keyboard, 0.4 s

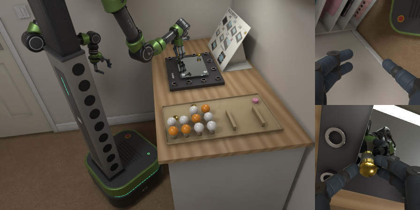R 56 728 1460, 1 100 -1, 44 -1 -90, 25, tips 0 -22 144, 12 18 146, -12 22 147. L -452 752 1447, 30 92 25, -70 39 -60, 46, tips 0 32 145, 12 -31 147, -12 -30 147. Base. Camera 1594, -7 61 79, 99 12 0

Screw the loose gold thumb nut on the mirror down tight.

R> f1 s1 q39 x3 thumb 0 3 1 index 0 0 1 middle 0 -4 0
